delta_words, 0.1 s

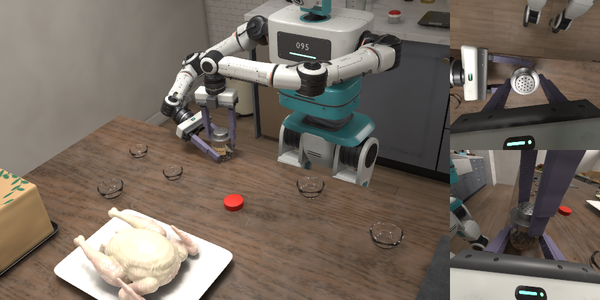R -87 865 1317, 70 41 -58, -64 0 -77, 71. L -91 806 1321, 0 100 0, 93 0 -36, 76. Base. Camera 892, -5 55 84, 100 10 0

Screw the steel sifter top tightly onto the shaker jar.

R right 0 tipaway 0 close 10 L down 2 near 1 cw 23 close 10
